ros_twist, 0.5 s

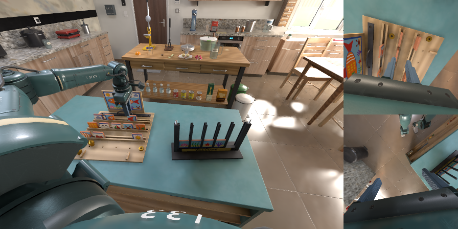R 320 -240 418, 0 0 -100, 0 100 0, 110. L 411 523 158, -1 0 -100, -85 -53 0, 27. Base. Head 34 40. Camera 99 48 579, 63 43 -64, 56 -83 0

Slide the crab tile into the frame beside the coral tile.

right_twist: {linear: {x: 0.000, y: 0.000, z: 0.000}, angular: {x: 0.00, y: 0.00, z: 0.00}}
right_gripper: {position: 0.110}
left_twist: {linear: {x: -0.008, y: 0.046, z: -0.118}, angular: {x: 0.00, y: 0.00, z: -0.01}}
left_gripper: {position: 0.027}
cmd_vel: {linear: {x: 0.000, y: 0.000}, angular: {z: 0.000}}
head: {pan: 0.00, tilt: 0.00}
